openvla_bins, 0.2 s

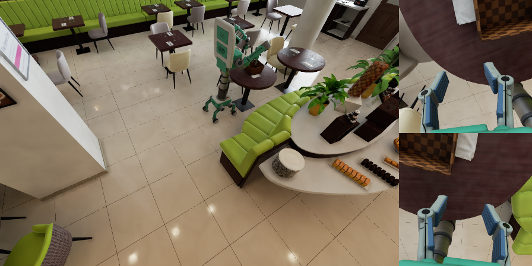R 876 -1115 2657, -2 61 79, 35 75 -57, 58. L 766 -1362 2844, -2 61 79, 34 75 -57, 58. Base. Camera 2427, 2 -61 -79

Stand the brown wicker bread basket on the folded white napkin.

done
